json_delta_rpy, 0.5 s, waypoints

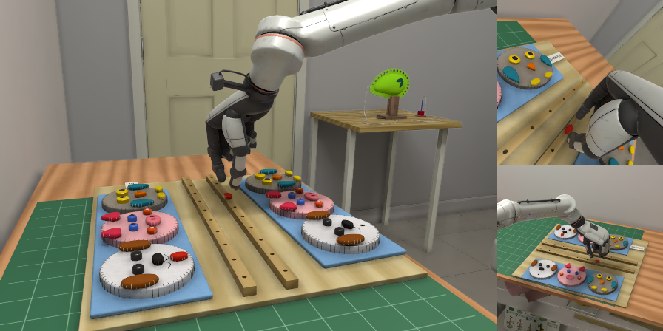R 692 -306 70, 0 0 -100, 27 -96 0, 15, tips 21 41 177, 22 93 178, 9 62 105, -14 57 94, -30 55 84. Base. Camera 909 497 321, -30 -92 -26, -95 31 1

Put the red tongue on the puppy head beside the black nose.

{"arm": {"position": {"x": -0.4, "y": -0.3, "z": 0.9}, "rotation": {"roll": 0.0, "pitch": -0.4, "yaw": 34.5}, "grip": 0.04, "thumb": {"thumb_x": 0.8, "thumb_y": 8.6, "thumb_z": -1.3}, "index": {"index_x": 0.8, "index_y": -9.1, "index_z": -1.2}, "middle": {"middle_x": 0.0, "middle_y": 0.8, "middle_z": 0.2}, "ring": {"ring_x": 0.0, "ring_y": 0.0, "ring_z": -0.7}, "little": {"little_x": 0.3, "little_y": 0.1, "little_z": -0.1}}}
